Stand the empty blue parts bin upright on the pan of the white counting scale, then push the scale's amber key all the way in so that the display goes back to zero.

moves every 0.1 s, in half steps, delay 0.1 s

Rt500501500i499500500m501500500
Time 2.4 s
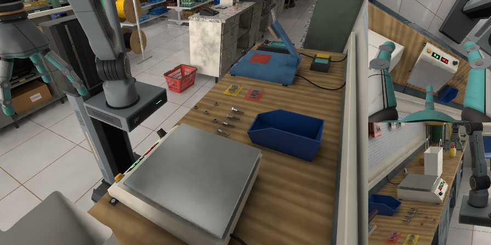C538 R418557357500600500553500585142t500418647i571541647m429541647e419499436

R512502503t500512500i490494500m510494500
R530508506501500498500
R556514512499500497500t500510499i491495499m509495499
R576520516500500496500t500507499i491495499m509495499
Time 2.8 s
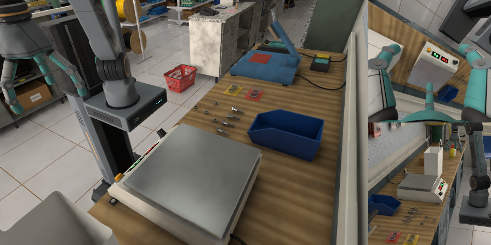C538 R421558358500600500553500585125t500429647i561535647m439535647e419498436

R593526521500500496500t500506500i490495500m510495500
R605530524500500494500t500505500i490494500m510494500
R613532525500500494500t500506500i489494500m511494500
R617532527499500493500t500507500i490494500m510494500
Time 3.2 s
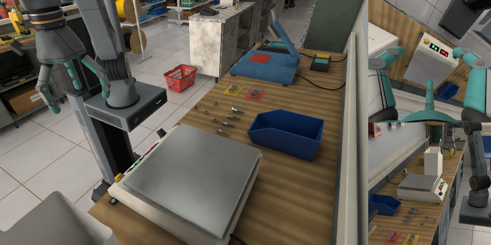C538 R437562361503600500553499585103t500437647i550529647m450529647e423498439

R619534525499500493500t500508500i490494500m510494500
R619534525499500493500t500509500i490494500m510494500
R619534525501500492500t500509500i490494500m510494500
R619534525t500509500i490494500m510494500
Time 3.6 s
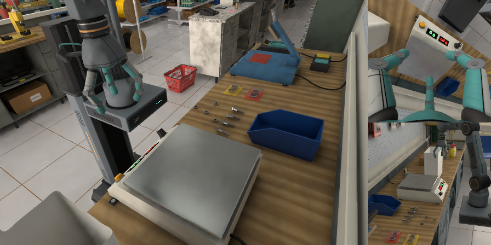C538 R457568366506600499553497585077t500447646i538522647m462522647e428497440

R619534525500500494500t500511500i496497500m504497500
R619534525499500493500t500512500i496497500m504497500
R617534527499500491500t500512500i497498500m503498500
R617534527t500503499i493496498m507496498
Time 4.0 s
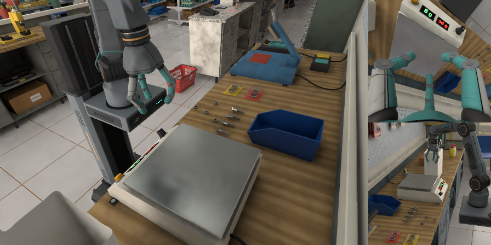C538 R478574370509600499553496585057t500461647i531517647m469517647e435499439

R617534527501500492500t500511497i482490494m518490494
R619534525t500504499i495498499m505498499
R619534525501500492500t500512498i490495497m510495497
R619534525499500493500t500497502i510506503m490506503
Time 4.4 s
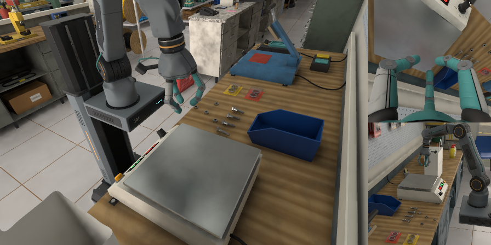C538 R498580374513599500552494585034t500470645i519511644m481511644e443501437

R617534525499500493500
R617534527499500493500
R617534525501500492500
R617532525501500492500
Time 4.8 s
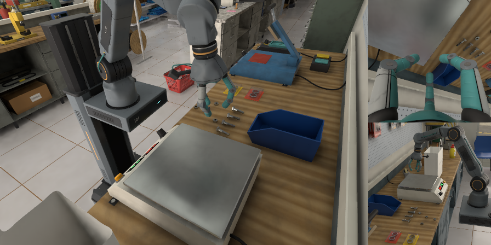C538 R518586379516599499552492585049t500467647i528516646m472516646e453506435

R617534525500500494500
R617534527499500493500
R617538527499500493500
R615540526499500491500
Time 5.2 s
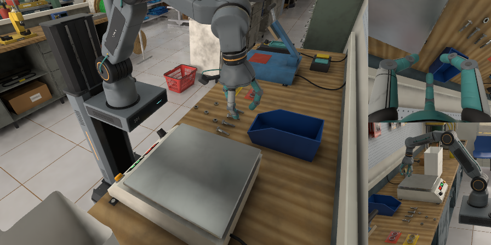C538 R539592383519598500552490585050t500467647i528517646m472517646e465513432

R613544525
R613548525499500491500
R611552524
R607556523499502493500
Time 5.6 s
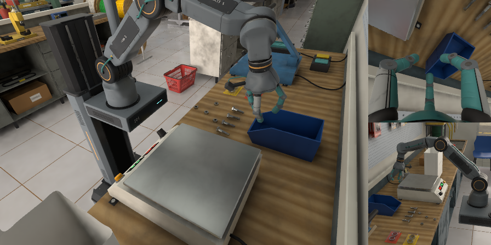C538 R561601388523597499551488585050t500467647i528517646m472517646e481526431

R602558520499502493500
R596558520499500491500
R581554518
R569548516501500492500
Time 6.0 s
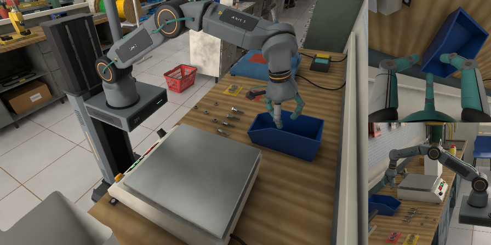C538 R576610391526597499551487585050t500467647i528517646m472517646e491537430

R551538512
R537528509500500494500
R522516505
hold
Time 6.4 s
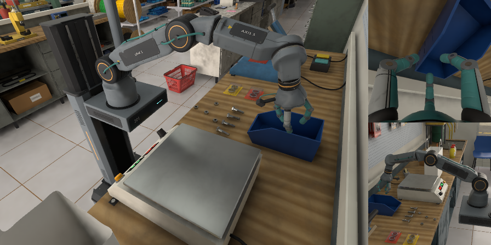C538 R585617393529596500551485585050t500467647i528517646m472517646e497548430

R502500501499500497500
hold
hold
hold
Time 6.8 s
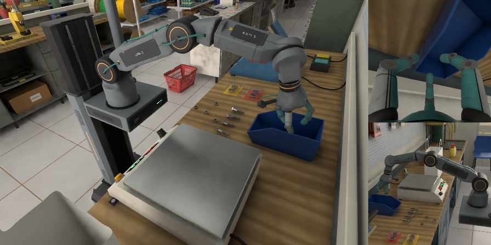C538 R586618394530595499551485585050t500467647i528517646m472517646e498549430

R497512503500502500500t500507500i495497500m505497500
R495530507t500512500i490494500m510494500
R494552508500502500500t500508500i493496500m507496500
R496566505500502500500t500507498i491495497m509494497
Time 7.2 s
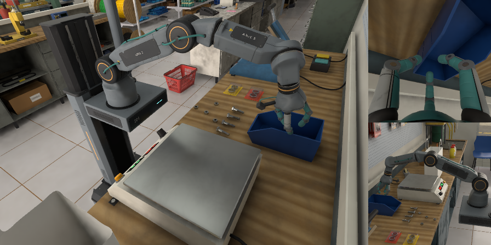C538 R586621394530595499551485584035t500475647i523513647m477513647e498549430

R496574500t500502500i497498500m503498500
R496574498t500508497i491494496m509495496
R495566496t500500501i500500502m500500502
R495554496t500506498i492496497m508496497
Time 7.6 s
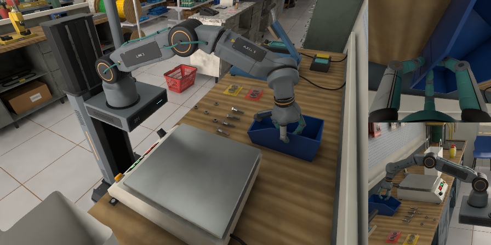C538 R586634394529596499552485584019t500482645i515508644m485509644e499552430

R495540496t500497501i503502502m497502502
R495526496t500497501
R494514498i505503502m495503502
hold
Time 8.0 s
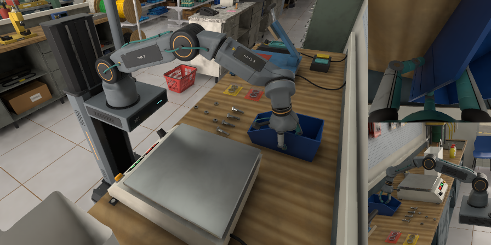C538 R585641394529596499552485584023t500480646i516510646m484510646e500556429

hold
Rt500505500i497498500m503498500
hold
Rt500505500i496498500m504498500
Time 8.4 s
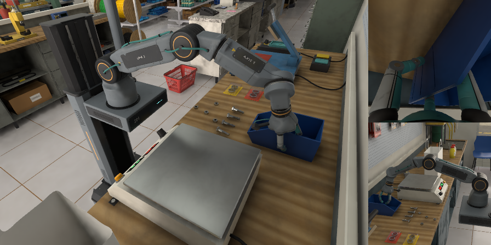C538 R585641393530596499552485584022t500481646i517510646m483510646e500556429

Rt500505500i496498500m504498500
Rt500504500i496498500m504498500
Rt500505500i496498500m504498500
Rt500499500i496498500m504498500
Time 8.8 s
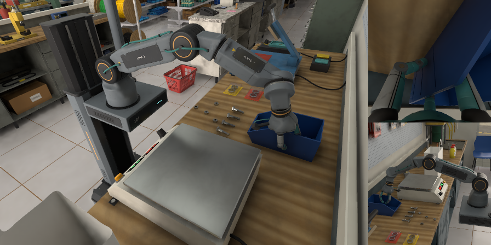C538 R585641393530596499552485584012t500487647i512507646m488507646e500556429

Ri496497500m504497500
Ri496497500m504497500
Ri496497500m504497500
Ri496497500m505497500
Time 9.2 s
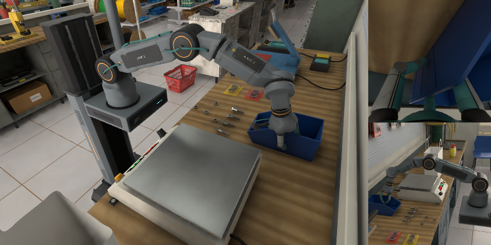C538 R585641394530596499552485584006t500486647i508505647m492505647e500556429

Rt500506498i494496496m507496496
Rt500517492i481489486m519489486
Rt500525485i471484474m529484474
R498494499t500525483i469483471m530483471
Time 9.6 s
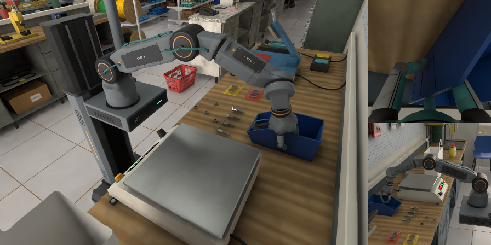C538 R585641393529596499552485584000t500489646i506502646m495503646e500556429

R498484499501500498500t500525484
R498472499
R498452499503500497500t500524485
R497434501503500497500
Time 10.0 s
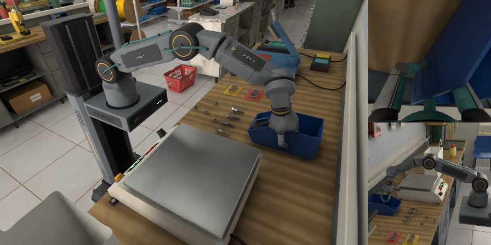C538 R585639393530595499552485584000t500490645i505503646m496503646e500555429

R494412498504498495500
R491396496m530482472
R480388490505498498500t500523485
R472388484
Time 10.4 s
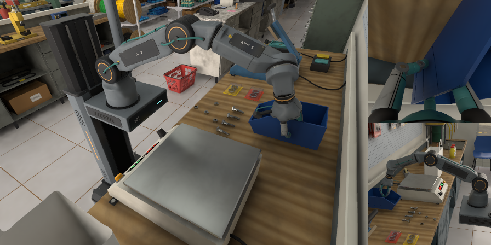C538 R584625393532595501551482584000t500490645i505503646m496503646e497549429

R463398478
R458412476503500499500
R460432477m530482471
R466450482
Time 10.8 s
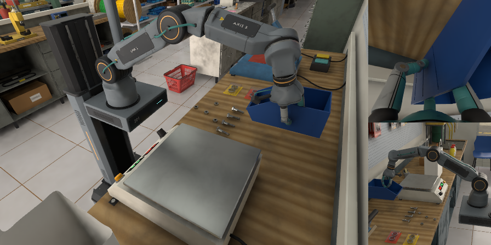C538 R579609389532595502551481584000t500490645i505503646m496503646e492541428

R477470488
R487484495
hold
hold
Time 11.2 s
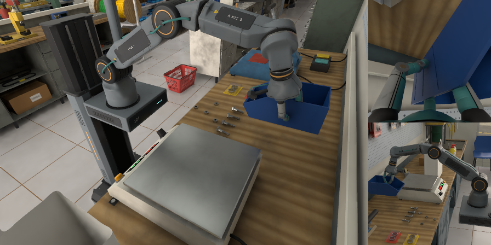C538 R575604387532595503551480584000t500490645i505503646m496503646e489537427

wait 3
R497496501
R496494500
Rm530482470
hold
Rt500523486
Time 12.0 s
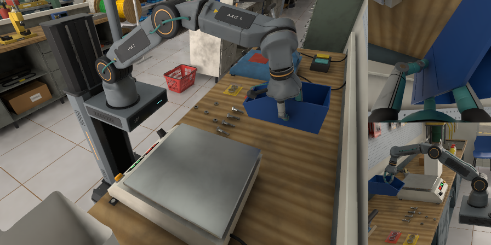C538 R575603387532595503551480584000t500490645i505503646m496503646e489537427

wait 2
R482498492
R463498480
R440496467
R423494455
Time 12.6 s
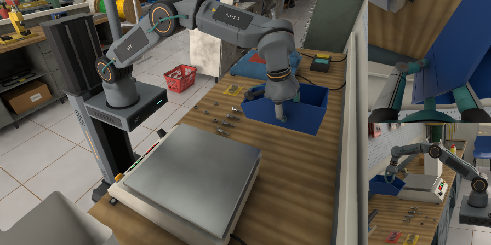C538 R572604385532595503551480584000t500490645i505503646m496503646e487535427

R409496447501502498500
R397496440
R391496438t500522486
R390496435
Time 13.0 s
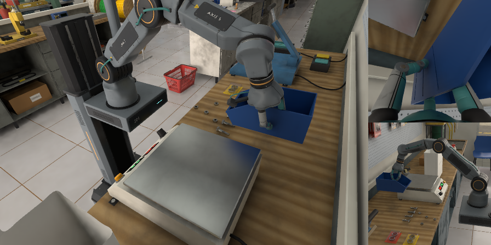C538 R557604376533594503551480583000t500490645i505502646m496503646e478528424

R390496435m531481469
R390496435
R390498437502502501500
R390498437
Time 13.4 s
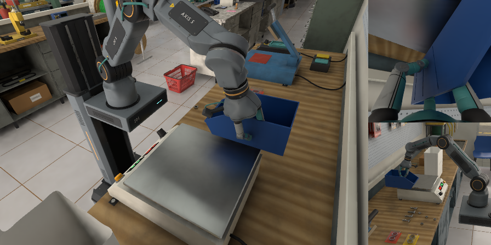C538 R539603365533594503551480583000t500490645i505502646m496503645e468523420

R390498437
R392496436
R392496436
R392498436
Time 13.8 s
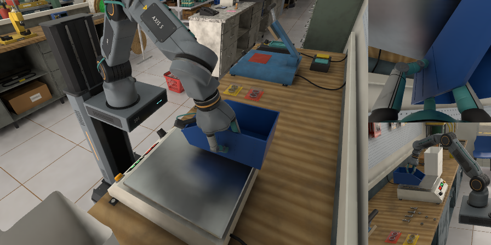C538 R520603354533594503552479583000t500490645i505502646m496503645e458520415

R393500439
R399504441
R412514451
R432524461
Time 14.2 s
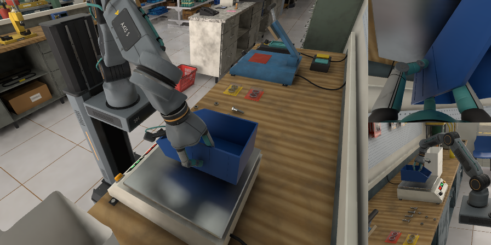C538 R503604343533594503552479583000t500490645i505502646m496503645e450521410

R456530475
R477532488
R491526496m531481468
R496518500
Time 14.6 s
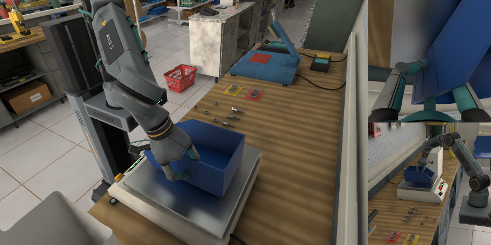C538 R495609339533594503552479583000t500490645i505502646m496503645e446523406

R497510501
R499506502t500517491i476487481m525485478
Rt500506497i491495495m509494494
Rt500499500i501500500m499500500
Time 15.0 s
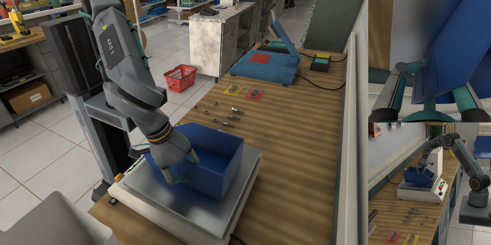C538 R495612339533594503552479583000t500489646i506502646m495503646e446524405

Rt500497500i503501500m497501500
R500500500t500496499i504502499m496502499
Rt500494500i507504500m493504500
Rt500494501i507504501m491504501
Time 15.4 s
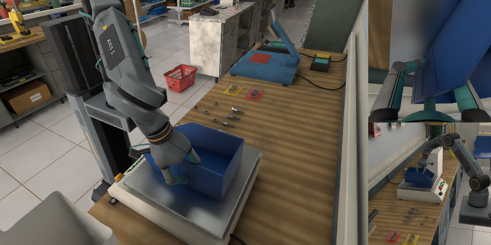C538 R495612339533594503552479583007t500485645i509504646m492505645e446524405

Rt500499501i505503501m494503501
R499498502
hold
Ri500501500
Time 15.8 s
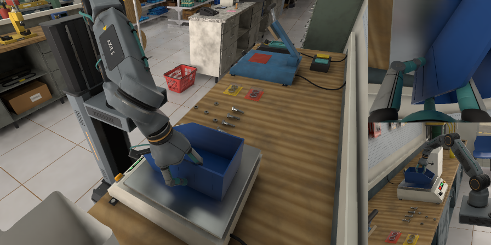C538 R495612339533594503552479583018t500483646i515508647m485509646e446524405

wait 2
R500482504t500495500i504503500m496502500
R502466505
R502440505
R500420504
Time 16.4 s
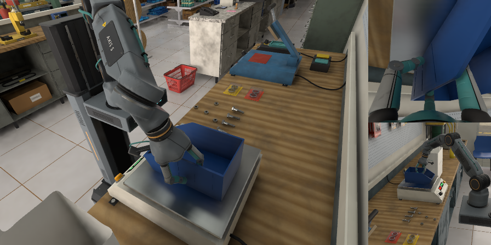C538 R495607339533594503552479583026t500478646i518511647m482510646e446522406

R488400508i501500500
R471394514t500505500i496497500m504498500
R435426527496502498500
R403470540493502495500t500505500i496497500m504498500
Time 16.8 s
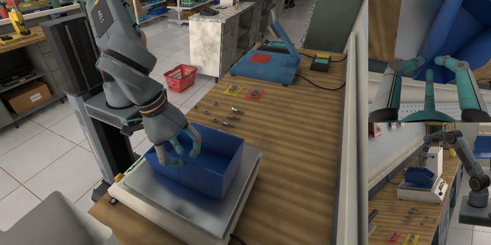C538 R493593340533594503552480583023t500481646i517510647m483510647e444518410

R381510548490502494500t500505500i495497500m504498500
R373526551486500492500t500505500i495497500m504498500
R373532551482500491500t500505500i495497500m504497500
R373534551482502491500t500505500i495497500m505497500
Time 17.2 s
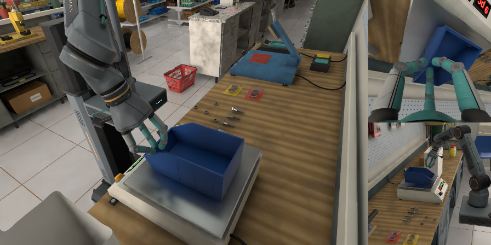C538 R473594348537593496552483584011t500487646i512506647m487507647e433508420

R373536551482502491500t500505500i495497500m505497500
R373536551482502491500t500505500i495497500m505497500
R373536551482502491500t500505500i495498499m505497499
R375538552482502492500t500503498i495497497m505498497
